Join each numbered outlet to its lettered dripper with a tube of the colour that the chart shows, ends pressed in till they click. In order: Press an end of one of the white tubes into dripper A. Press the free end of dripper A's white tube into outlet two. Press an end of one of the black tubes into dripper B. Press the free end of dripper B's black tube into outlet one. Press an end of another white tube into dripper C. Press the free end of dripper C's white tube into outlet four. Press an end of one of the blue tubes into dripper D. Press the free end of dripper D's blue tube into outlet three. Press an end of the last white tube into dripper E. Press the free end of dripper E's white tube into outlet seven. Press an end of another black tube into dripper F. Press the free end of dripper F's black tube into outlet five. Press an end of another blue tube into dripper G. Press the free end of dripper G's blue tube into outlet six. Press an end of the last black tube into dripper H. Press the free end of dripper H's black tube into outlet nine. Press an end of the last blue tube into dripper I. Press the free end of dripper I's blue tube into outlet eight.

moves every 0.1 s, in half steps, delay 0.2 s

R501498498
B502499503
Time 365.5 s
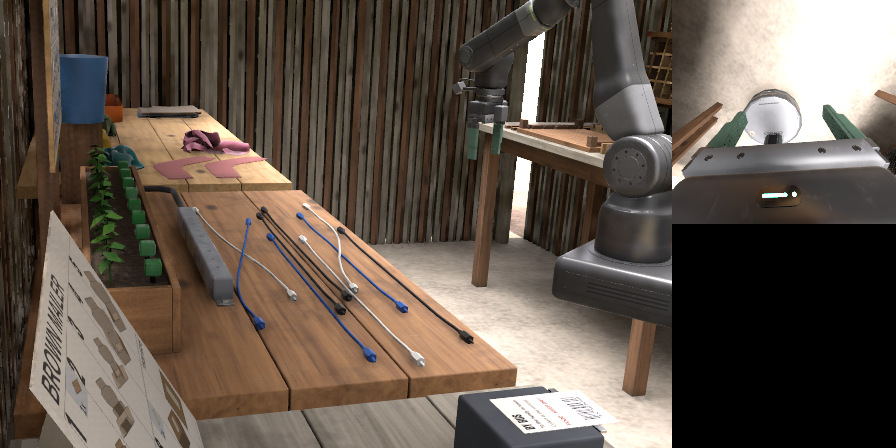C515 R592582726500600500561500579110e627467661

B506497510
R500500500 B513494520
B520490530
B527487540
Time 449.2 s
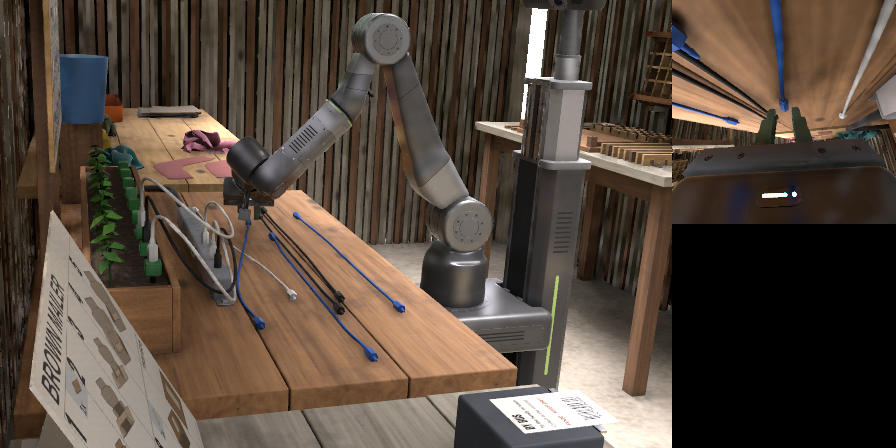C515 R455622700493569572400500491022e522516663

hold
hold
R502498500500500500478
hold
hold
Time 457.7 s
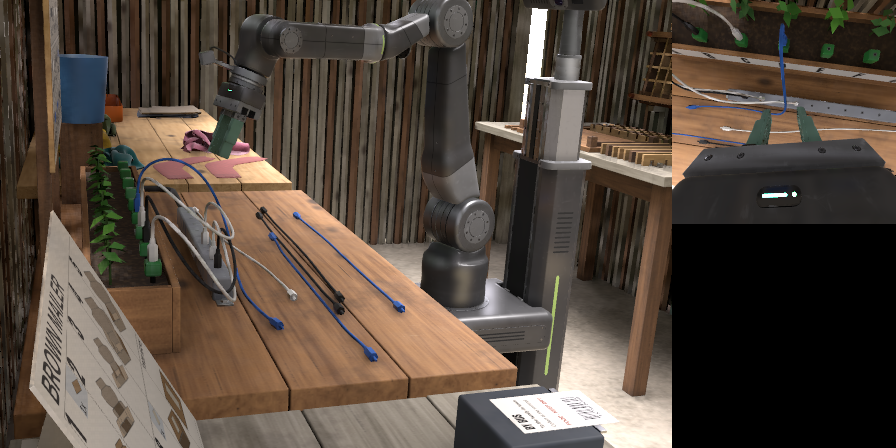C515 R458568613474596490464500593037e555505662

R600522434507554457500
R584538421502554456500
R568548412498554457500
R552558406494554458500
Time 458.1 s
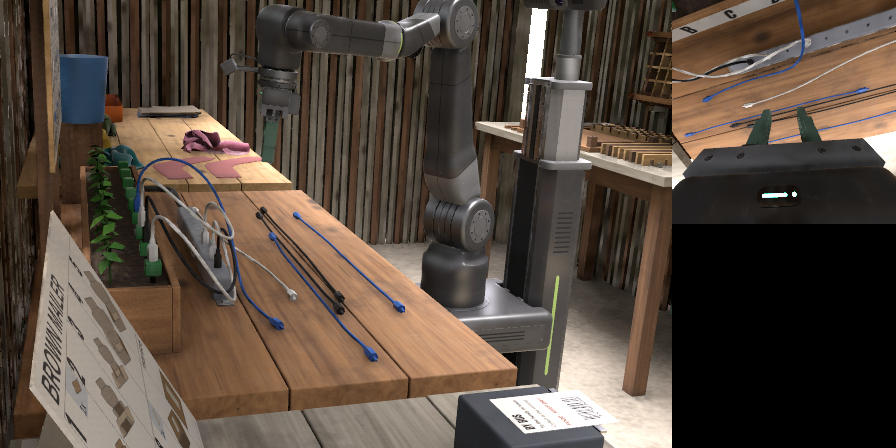C515 R477571603498600500498500600037e552506655

R537564403489556460500
R521568403485556460500
R508570404481554461500
R498574404477554464500
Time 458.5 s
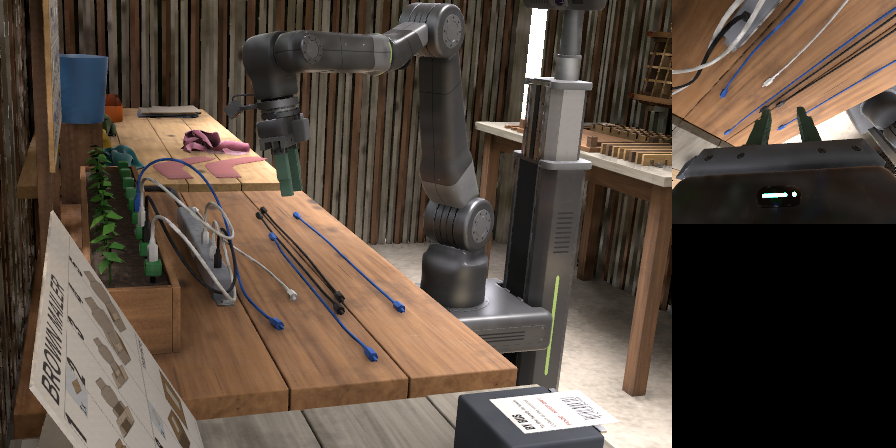C515 R486584583525596490538500593037e543512643

R489574408474556467500
R480570414471554472500
R475564426472548476500
R474554440475540481500
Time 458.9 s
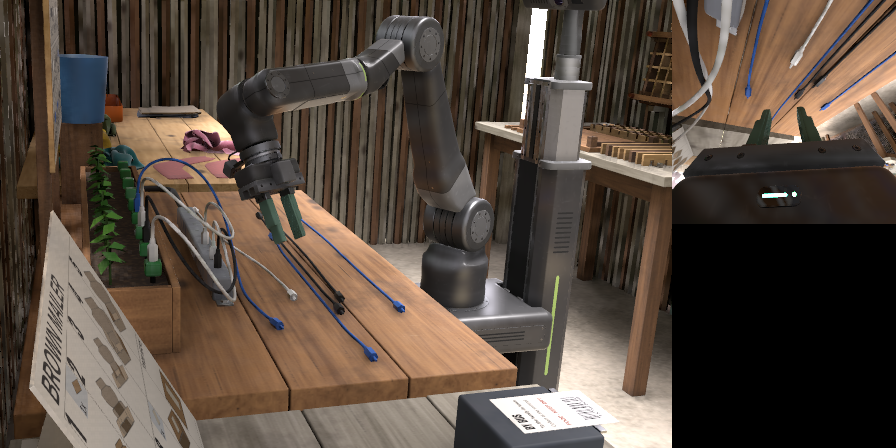C515 R484601561539582458574500568037e532518636

R477546454479532488500
R483534471487520495500
R488522484
R494510493498502499500
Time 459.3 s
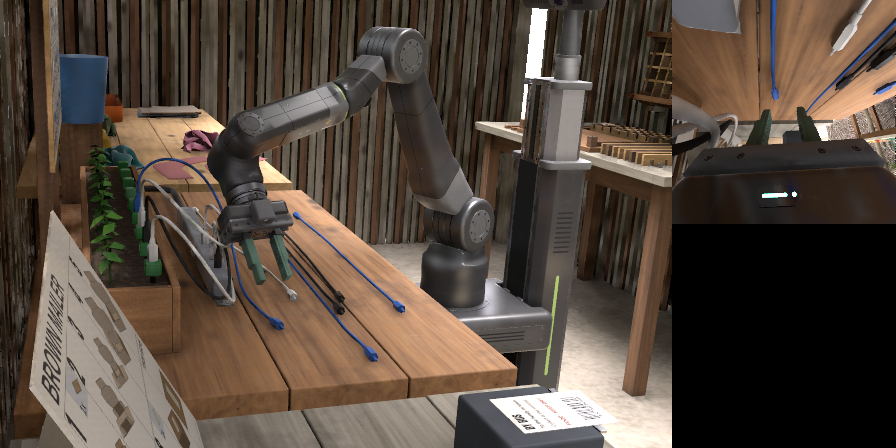C515 R479611550535571439587500549037e526522633

hold
hold
hold
hold
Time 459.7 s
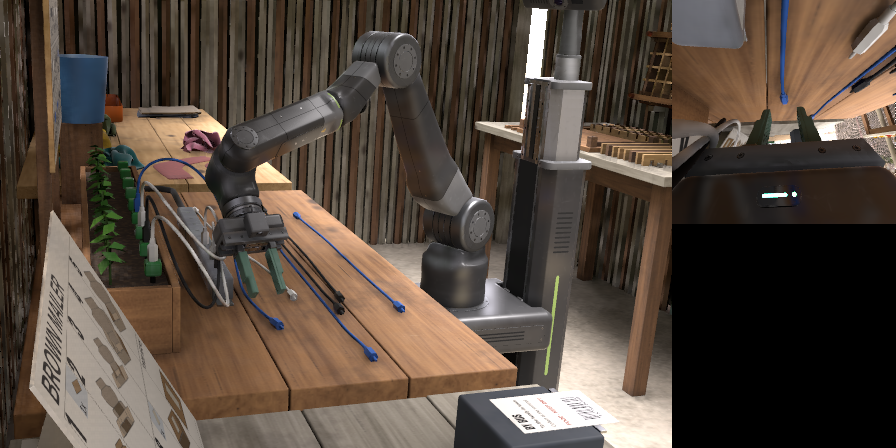C515 R479613549535570438587500548037e525524632

hold
R501498504
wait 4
R508504490498500500486
R515510478
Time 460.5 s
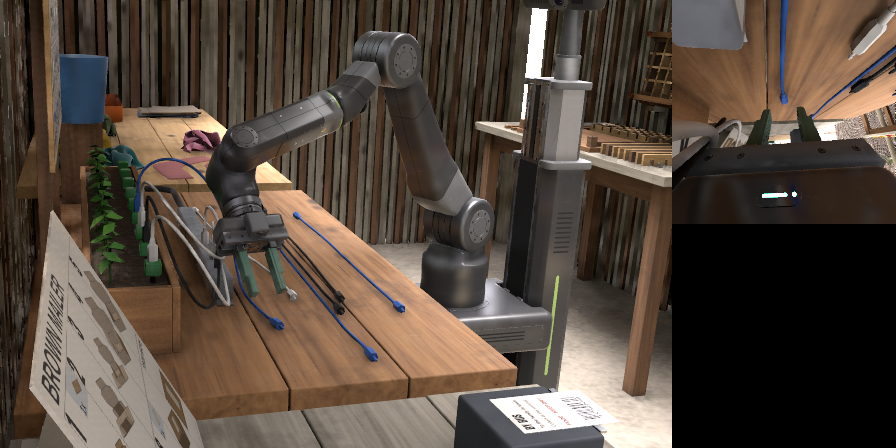C515 R479613550535570438587500548037e525523632

R520522471498498499500
R518530471498498499500
R513532478498498499500
R509526488
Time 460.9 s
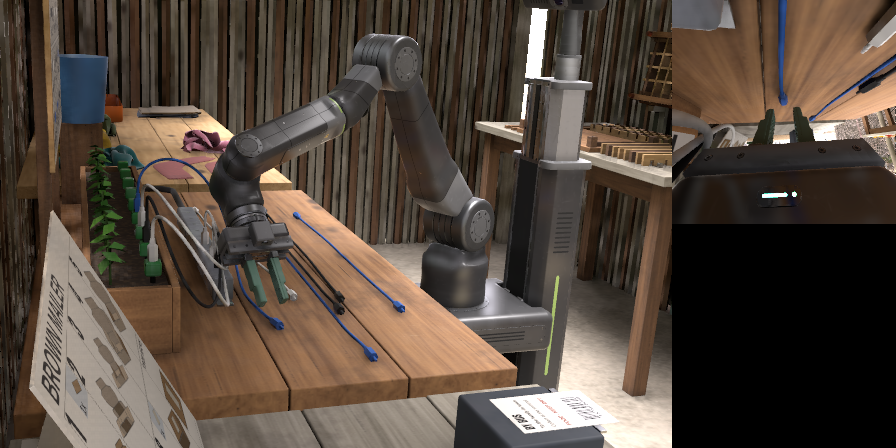C515 R482617544536569437587500549023e525526628

R503518495498500500500
R502510500
hold
R500500502
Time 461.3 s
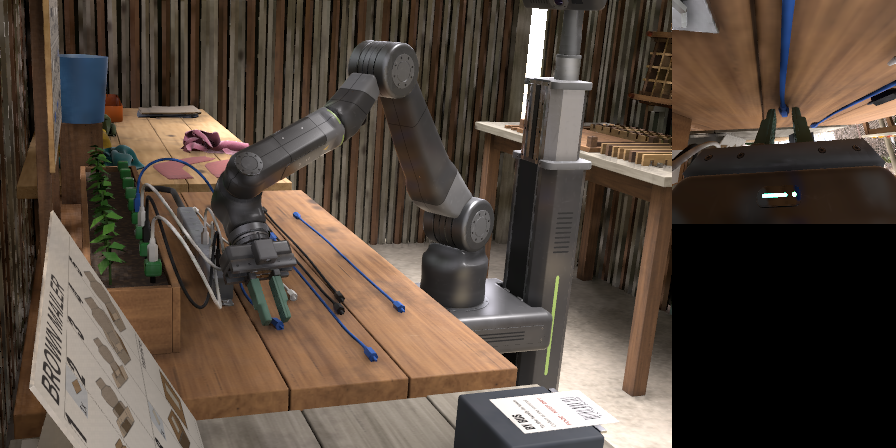C515 R483622542536569437587500550023e523528626

R500498502500500500478
hold
hold
hold
hold
